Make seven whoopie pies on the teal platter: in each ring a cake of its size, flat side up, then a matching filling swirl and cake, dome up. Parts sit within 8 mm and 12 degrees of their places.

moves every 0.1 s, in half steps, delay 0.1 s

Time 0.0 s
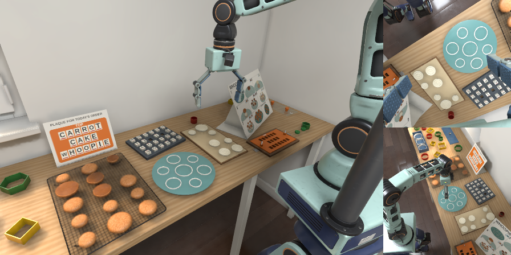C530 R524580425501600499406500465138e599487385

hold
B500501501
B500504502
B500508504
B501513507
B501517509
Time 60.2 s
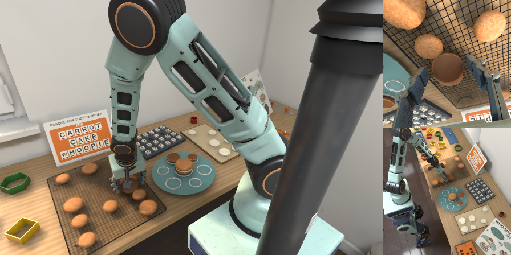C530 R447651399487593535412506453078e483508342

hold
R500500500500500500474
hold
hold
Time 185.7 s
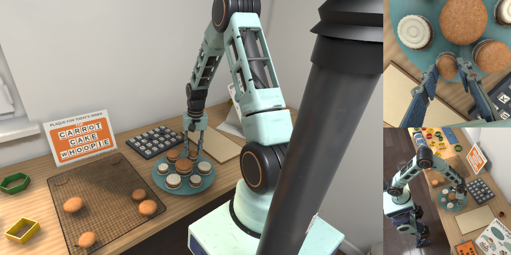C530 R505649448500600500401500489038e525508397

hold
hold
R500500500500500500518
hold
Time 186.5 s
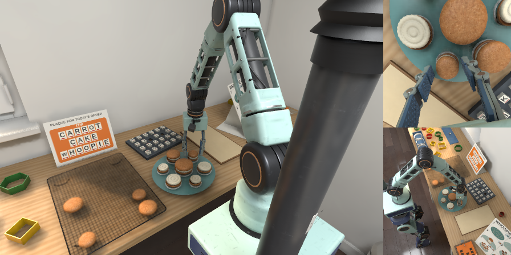C530 R505649448500600500401500489056e524508397

R499472496
R491458486500496500500
R479450473500492500500
R460458448500488500500
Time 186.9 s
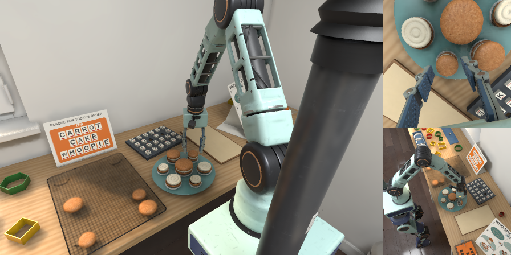C530 R504643447499600500401499488056e525505393

R442474426500482500500
R435486418500480500500
R432488415497478499500
R431488413497478499500
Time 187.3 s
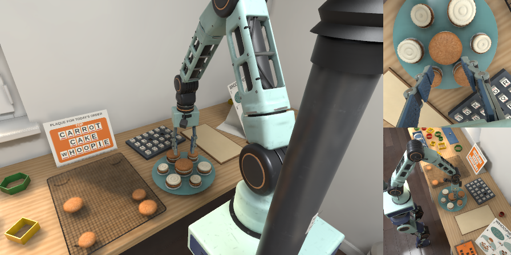C530 R493636433499600501403499476056e523498383

R430490409498478501504
R431494411500478500500
R431494413500478500505
R429496414498478501500
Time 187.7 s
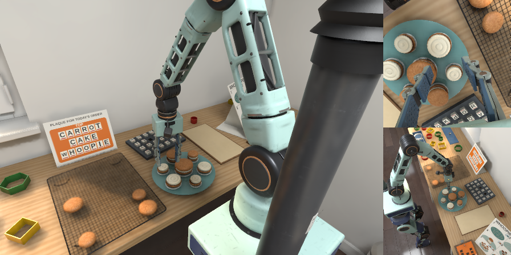C530 R479634413500600501408500460060e518495373

R431498413498478501500
R431500413498478501500
R431502411498478501503
R431506413498478501500
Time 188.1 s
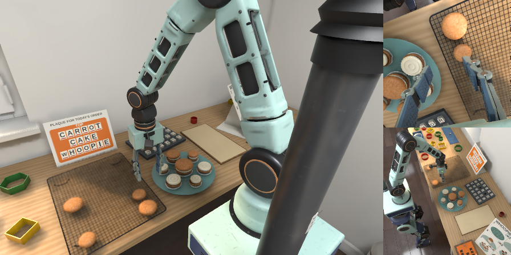C530 R464634394500600500416500445063e512495367

R431510413498476501500
R431516413501478502500
R429520414501478502500
R432526415498478501500
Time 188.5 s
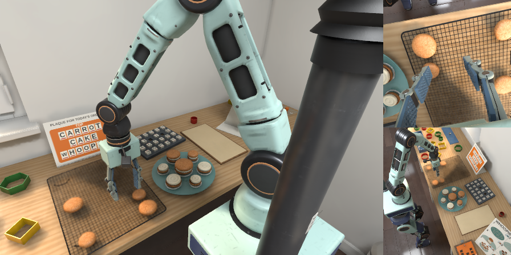C530 R449636376500600500427500432066e504497362

R433530417498478501500
R436534420501480502500
R441534425501482502500
R455528441499486503500
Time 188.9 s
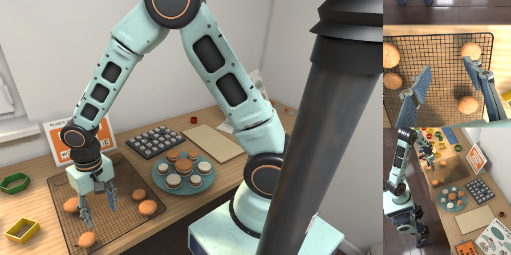C530 R435642357500600501439500421066e491503357

R471518463498490501500
R487508485
R496502495
hold
